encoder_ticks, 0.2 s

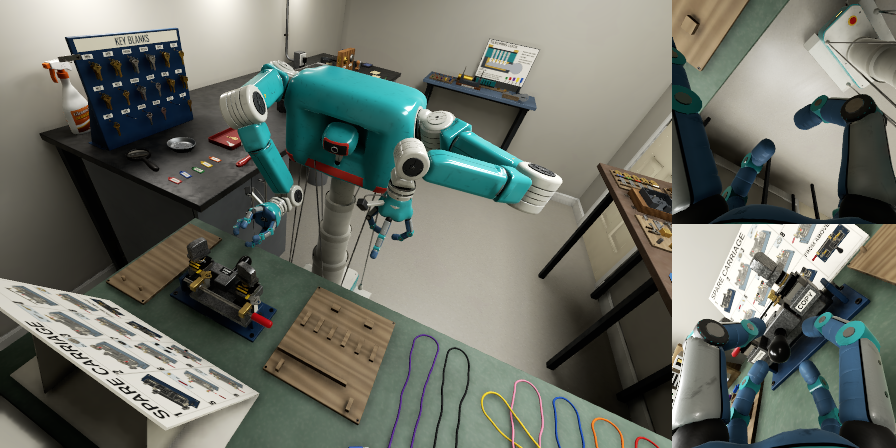R joints 102 5 -135 106 -164 106 167, 499 -62 94, 100 3 0, -1 15 -99, 46, tips 0 -29 123, 29 0 123, 0 30 123, -30 0 123. L joints 68 71 -53 124 -84 97 -22, 373 271 170, 1 0 -100, 0 -100 0, 27, tips 0 20 111, 95 0 110, 0 -20 111, -96 0 109. Torso joints 505. Base. Camera 964 349 661, -72 -26 -64, -44 89 14
3204,2103,511,3259,180,3252,3947,46,0,-29,123,29,0,123,0,30,123,-30,0,123,2821,2856,1449,3459,1091,3149,1795,27,0,20,111,95,0,110,0,-20,111,-96,0,109,505,0,0,2048

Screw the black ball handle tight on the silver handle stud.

3205,2106,510,3265,179,3257,3948,46,0,-29,123,29,0,123,0,29,123,-29,0,123,2821,2855,1449,3459,1091,3150,1795,27,0,20,111,97,0,109,0,-20,111,-96,0,110,505,0,0,2048
